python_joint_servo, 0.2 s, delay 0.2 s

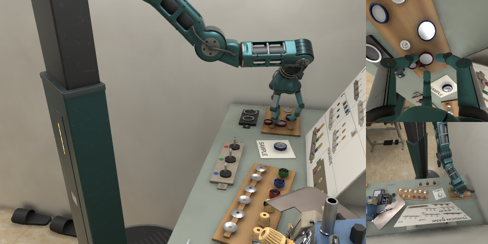R joints 37 35 55 39 -101 77, 493 -226 45, 0 1 -100, -34 -94 -1, 44, tips 0 -30 153, 26 15 152, -26 15 152. Torso joints 733. Base. Camera -363 -938 534, 49 76 -42, 83 -56 -4
arm.servo_j([0.648, 0.617, 0.955, 0.682, -1.768, 1.335])
arm.gripper.move(0.044)
arm.move_thumb(0.000, -0.030, 0.153)
arm.move_index(0.026, 0.015, 0.152)
arm.move_middle(-0.026, 0.015, 0.152)
torso.move(0.733)
base.move(0.000, 0.000, 0.000)

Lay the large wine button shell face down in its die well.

arm.servo_j([0.639, 0.662, 0.824, 0.641, -1.785, 1.168])
arm.move_middle(-0.027, 0.015, 0.152)
